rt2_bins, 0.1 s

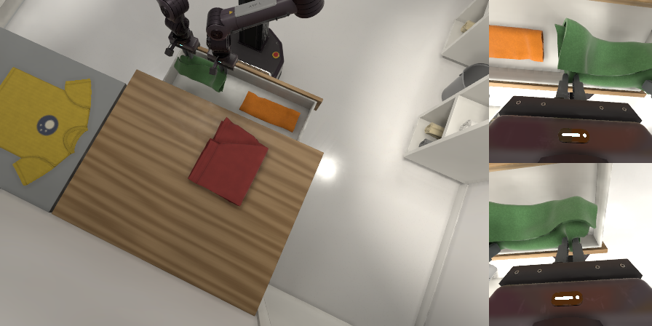R 483 -45 913, -3 1 -100, 1 -100 -1, 8. L 481 121 912, -3 0 -100, 1 -100 0, 8. Base. Camera 1004 458 2011, -18 -8 -98, -43 90 0

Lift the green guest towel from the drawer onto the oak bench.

0 126 128 142 128 126 128 244 126 128 142 128 126 128 243 128 128 128
